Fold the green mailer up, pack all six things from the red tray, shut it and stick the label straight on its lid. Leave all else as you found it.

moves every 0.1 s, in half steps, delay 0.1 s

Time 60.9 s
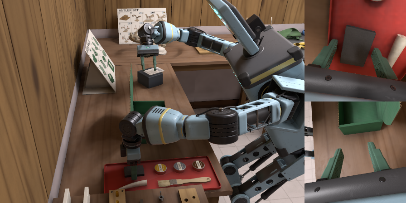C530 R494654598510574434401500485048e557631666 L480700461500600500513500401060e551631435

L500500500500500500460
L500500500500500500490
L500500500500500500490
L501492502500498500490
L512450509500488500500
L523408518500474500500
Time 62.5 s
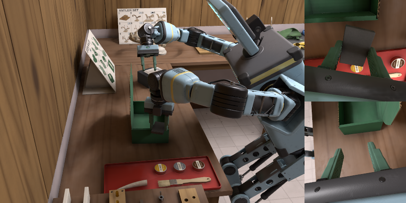C530 R494654598510574434401500485048e557631666 L504675500500600499598500481049e554610439

R500500500 L491508607500466500500e461492585
L493506580501474502500e474496565
L497504545501486502500e487500535
L499500516e496500511
hold
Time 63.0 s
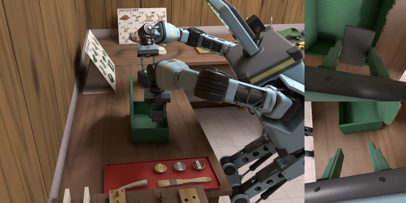C530 R494655598510574434401500485048e557631666 L503677522500600499600500504049e545608459

hold
L494536505
L490570510
L493586508
L498582501e486536508
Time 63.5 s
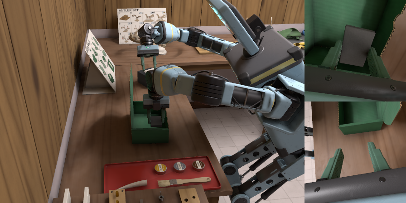C530 R494655598510574434401500485048e557631666 L502684523500600499600500504049e542612460

L502568499e491528504
L500546500e494518505
L500524500e497510502
L500508500500500500510
hold
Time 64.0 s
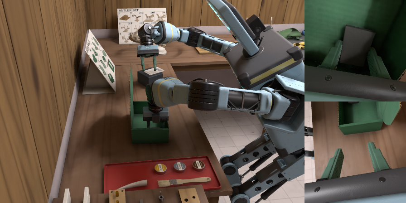C530 R494655598510574434401500485048e557631666 L501700523500600500600500504049e540619462

hold
hold
L500490500
L500442500
L499394496500502500500
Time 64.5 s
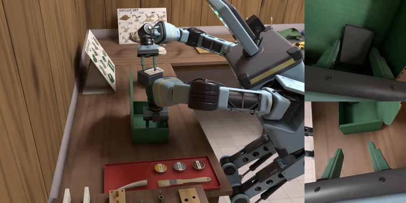C530 R494655598510574434401500485048e557631666 L501700523500600500600500504059e540619462

L500386470500510500500
L504408439502522499496
L508448404502534499500e541482421
L508482378500544500494e547502407
L507498370500550500500e550516407
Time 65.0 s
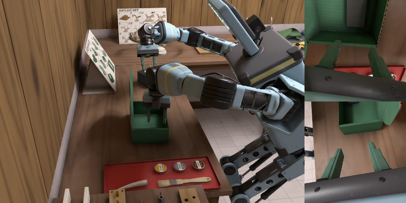C530 R494655598510574434401500485048e557631666 L502675507500600500599500484052e548609449

L500502370500552500500e552520416
L479512376500558500500
L460522380499564498500
L446528385499568498500
L438530389498570501500
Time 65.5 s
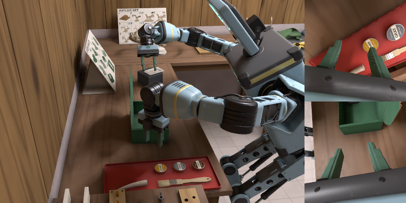C530 R494655598510574434401500485048e557631666 L497678472501600501575500434052e560616429

L440530390498568501500e492526499
L440528395498566501500e488532504
L449524413498556501500e482536509
L465520437498540501500
L479510468498522501500
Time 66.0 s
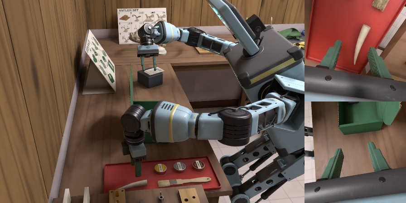C530 R494655598510574434401500485048e557631666 L482685445501600500527500404052e558626428

L491502492
hold
hold
L500500500
hold
L500516500500498500500
